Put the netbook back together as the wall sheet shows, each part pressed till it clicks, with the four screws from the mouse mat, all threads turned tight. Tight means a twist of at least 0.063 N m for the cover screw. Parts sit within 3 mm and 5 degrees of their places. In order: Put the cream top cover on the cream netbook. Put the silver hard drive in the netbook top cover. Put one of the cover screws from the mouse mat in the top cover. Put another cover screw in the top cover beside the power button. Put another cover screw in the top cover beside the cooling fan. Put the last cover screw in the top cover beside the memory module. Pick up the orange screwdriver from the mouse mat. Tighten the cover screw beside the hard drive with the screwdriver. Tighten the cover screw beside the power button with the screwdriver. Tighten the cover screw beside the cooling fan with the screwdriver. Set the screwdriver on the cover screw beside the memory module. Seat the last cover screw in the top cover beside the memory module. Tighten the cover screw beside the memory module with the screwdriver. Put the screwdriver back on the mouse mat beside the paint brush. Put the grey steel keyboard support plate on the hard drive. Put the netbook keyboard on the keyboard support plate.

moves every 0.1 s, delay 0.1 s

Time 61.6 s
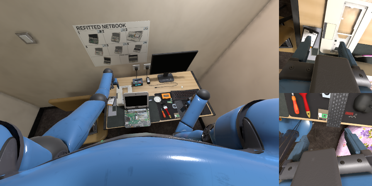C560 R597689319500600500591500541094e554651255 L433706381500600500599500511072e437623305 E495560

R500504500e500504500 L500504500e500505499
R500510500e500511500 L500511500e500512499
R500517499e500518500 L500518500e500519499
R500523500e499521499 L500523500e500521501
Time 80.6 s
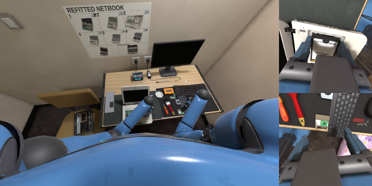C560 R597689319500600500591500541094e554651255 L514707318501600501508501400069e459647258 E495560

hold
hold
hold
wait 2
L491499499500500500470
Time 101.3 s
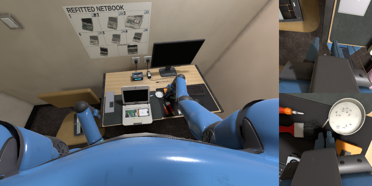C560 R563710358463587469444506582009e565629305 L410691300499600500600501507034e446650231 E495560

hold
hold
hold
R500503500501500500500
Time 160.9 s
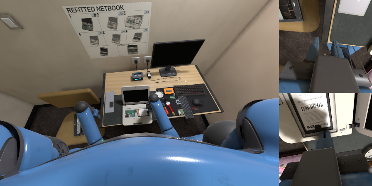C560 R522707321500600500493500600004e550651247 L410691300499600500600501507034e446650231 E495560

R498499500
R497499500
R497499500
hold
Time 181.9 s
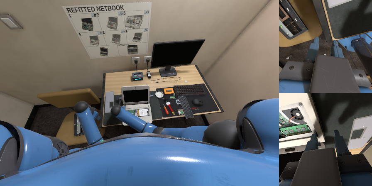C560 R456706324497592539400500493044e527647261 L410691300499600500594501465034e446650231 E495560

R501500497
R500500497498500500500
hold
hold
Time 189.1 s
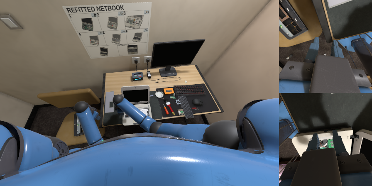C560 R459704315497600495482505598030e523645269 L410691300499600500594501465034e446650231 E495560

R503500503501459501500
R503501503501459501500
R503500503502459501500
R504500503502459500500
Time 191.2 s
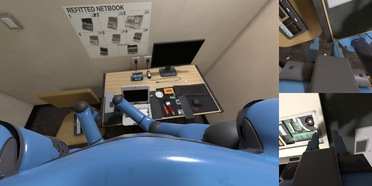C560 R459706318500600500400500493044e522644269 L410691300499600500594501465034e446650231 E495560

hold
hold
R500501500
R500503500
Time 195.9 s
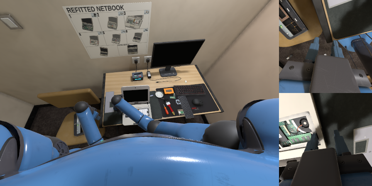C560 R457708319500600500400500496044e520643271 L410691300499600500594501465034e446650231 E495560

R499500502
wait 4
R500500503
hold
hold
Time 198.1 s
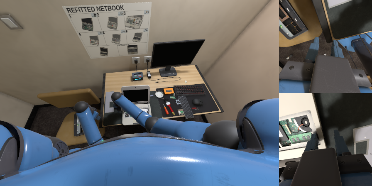C560 R457708320501599488400500496044e517641275 L410691300499600500594501465034e446650231 E495560

R500501500
R500501501
hold
R500501502
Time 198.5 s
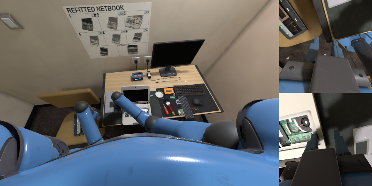C560 R456708320501599488400501496044e516640276 L410691300499600500594501465034e446650231 E495560

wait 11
R500500500
R500499500
R500499499
R500499498
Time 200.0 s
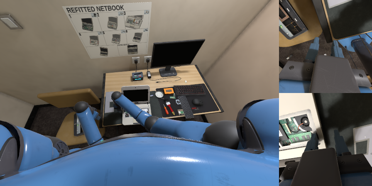C560 R457707320501599488400501496044e517640276 L410691300499600500594501465034e446650231 E495560

hold
R500500498
hold
R500501500
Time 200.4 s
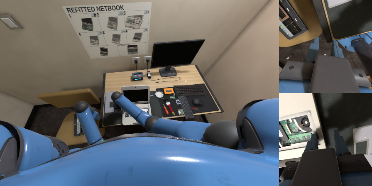C560 R457707319501599488400500496044e517640275 L410691300499600500594501465034e446650231 E495560

hold
R501501500
hold
hold
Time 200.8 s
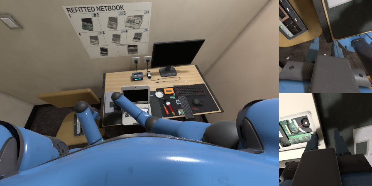C560 R457708319501599488400500496044e517640275 L410691300499600500594501465034e446650231 E495560

R500500500
hold
hold
hold
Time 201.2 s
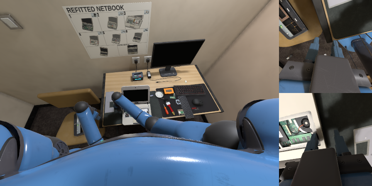C560 R457708319501599488400500496044e517641275 L410691300499600500594501465034e446650231 E495560

hold
hold
hold
hold
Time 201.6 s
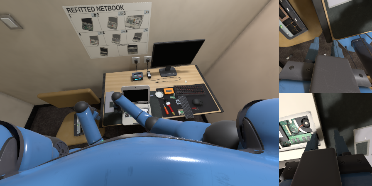C560 R457708319501599488400500496044e517640275 L410691300499600500594501465034e446650231 E495560

hold
hold
hold
hold
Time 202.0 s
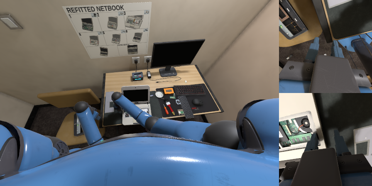C560 R457708319501599488400500496044e517640275 L410691300499600500594501465034e446650231 E495560

hold
hold
hold
hold
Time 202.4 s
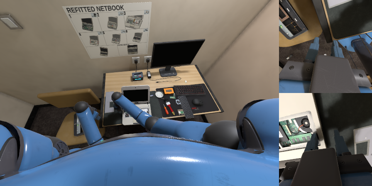C560 R457708319501599488400500496044e517640275 L410691300499600500594501465034e446650231 E495560

hold
hold
hold
hold
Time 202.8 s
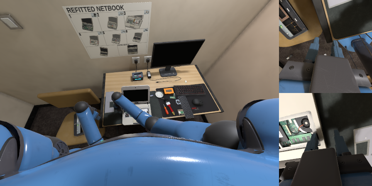C560 R457708319501599488400500496044e517640275 L410691300499600500594501465034e446650231 E495560

hold
hold
hold
hold
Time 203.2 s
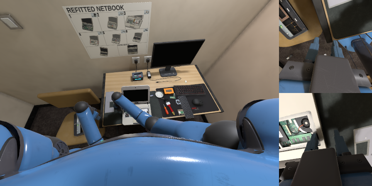C560 R457708319501599488400500496044e517640275 L410691300499600500594501465034e446650231 E495560

hold
hold
hold
hold
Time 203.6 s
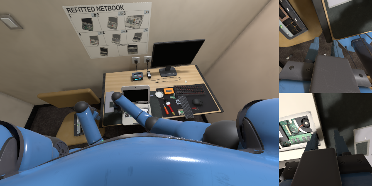C560 R457708319501599488400500496044e517640275 L410691300499600500594501465034e446650231 E495560

hold
hold
hold
hold
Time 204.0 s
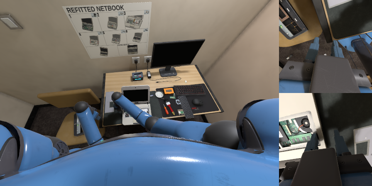C560 R457708319501599488400500496044e517640275 L410691300499600500594501465034e446650231 E495560

hold
hold
hold
hold
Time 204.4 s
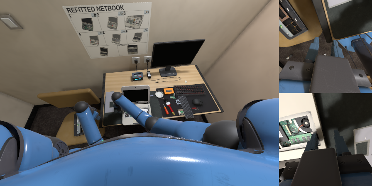C560 R457708319501599488400500496044e517640275 L410691300499600500594501465034e446650231 E495560

hold
hold
hold
R500500501
hold
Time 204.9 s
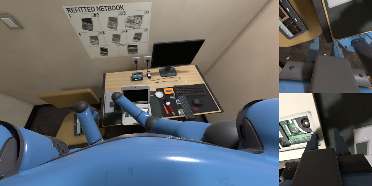C560 R457708319501599488400500496044e517640275 L410691300499600500594501465034e446650231 E495560

hold
R500500501
hold
hold
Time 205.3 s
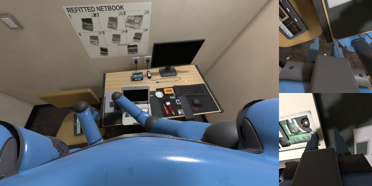C560 R457708320501599488400501496044e517640276 L410691300499600500594501465034e446650231 E495560

hold
R500500502
hold
hold
R500500501
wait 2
R500499501
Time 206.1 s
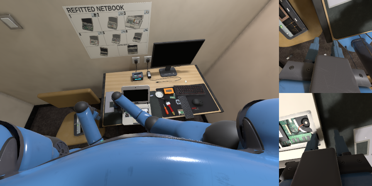C560 R457708320501599488400500496044e517640276 L410691300499600500594501465034e446650231 E495560

hold
hold
hold
hold
hold
R499499502
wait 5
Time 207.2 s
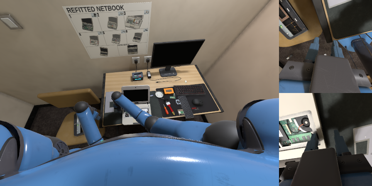C560 R457708320501599488400500496044e517640276 L410691300499600500594501465034e446650231 E495560

hold
hold
hold
hold
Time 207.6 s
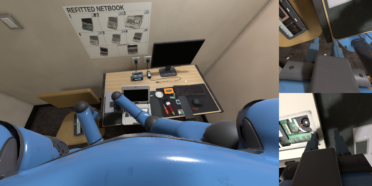C560 R456708320501599488400500496044e516640276 L410691300499600500594501465034e446650231 E495560

hold
R501498498
R502495498
R506488502499501499500
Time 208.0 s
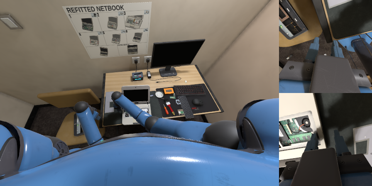C560 R457707320501599488400500496044e517640275 L410691300499600500594501465034e447650231 E495560

R513480507498504498500
R527476516497508497500
R541477524497510496500
R549480526499510497500
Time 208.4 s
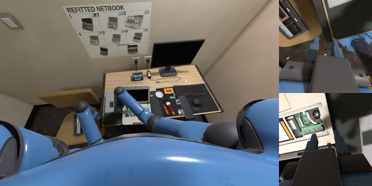C560 R466698325503599485400504505044e520641277 L410691300500600500594501465034e447650231 E495560

R552485524501508499500
R552494517503503502500
R549503509505497503500
R540518498509489502500
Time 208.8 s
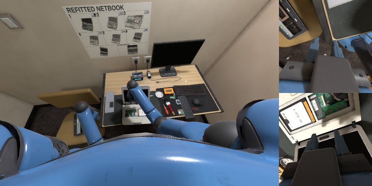C560 R488693334501599487401502513044e530644276 L410691300500600500594501465034e446650231 E495560

R529529490512483501500
R517527491508487501500
R506518496503495500500
R501511499
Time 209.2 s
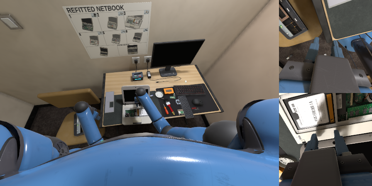C560 R499704331499600500400499495044e540649264 L410691300499600501594501465034e446651231 E495560

R500508500
hold
hold
hold
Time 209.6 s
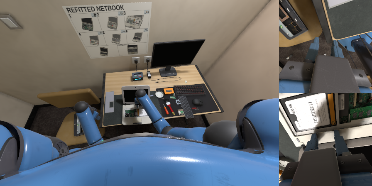C560 R499707331500600500400500495044e540649262 L410691300499600500594501465034e447650231 E495560

hold
L508501504498510499540
L517503508497521499540
L525505511497531499540
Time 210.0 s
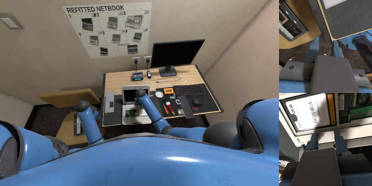C560 R499706331500600500400500495044e540649263 L412692301500600499589499455034e446651232 E495560

R500500500 L531507512497538499540
L535508511499541498540
L536508509501542498530
L536508508501543498500
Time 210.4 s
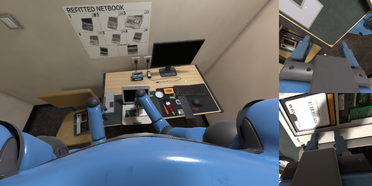C560 R499706331500600500400500495044e540649263 L426695306500600495550496413085e444651232 E495560

L537508509501543498500
L537509509502542498500
L537509509502542498500
L537508509502543498500
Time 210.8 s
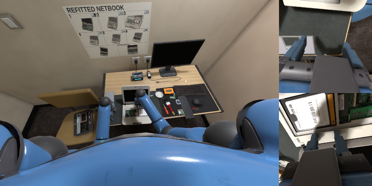C560 R499706331500600500400500495044e540649263 L443699310499600497486497401094e442651232 E495560

L536508508502541499500
L528510506501531499500
L518512504501520499500
L509511502501510499500
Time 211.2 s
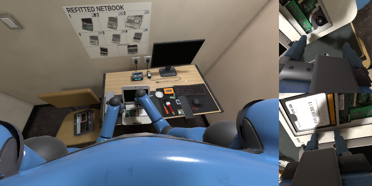C560 R499706331500600500400500495044e540649263 L456703313499600499437499422094e441651235 E495560

L503508500
L500504500
hold
L500500500500500500500
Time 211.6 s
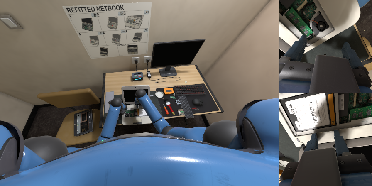C560 R499706331500600500400500495044e540649263 L458706313500600500433500426094e441651235 E495560

L500500500
hold
R500503500
R500505500
R500506500
R500508500
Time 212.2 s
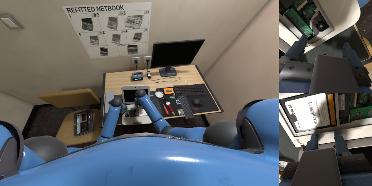C560 R499707331500600500400500495044e540649263 L458706314500600500433500426094e441651236 E495560

R500509500
R500510500
hold
R500511500
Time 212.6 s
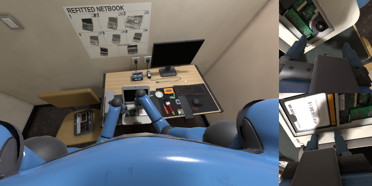C560 R499707332500600500400500495044e540649264 L458706314500600500433500426094e441651236 E495560

hold
hold
hold
hold
